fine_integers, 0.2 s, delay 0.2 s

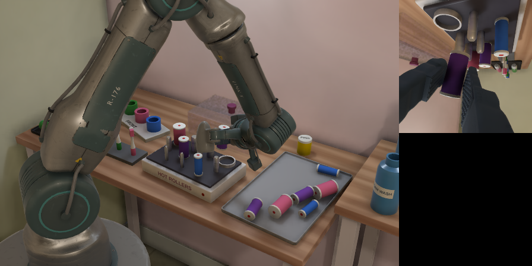R 495 -21 150, 36 77 -53, -85 51 16, 26. Base. Camera -367 -624 780, 68 53 -51, 60 -80 -2
49459,-2050,14988,-10066,19831,7589,2604,0,0,0

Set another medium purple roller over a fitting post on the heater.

47786,-1285,14306,-11627,18412,7262,15,-5,6,0
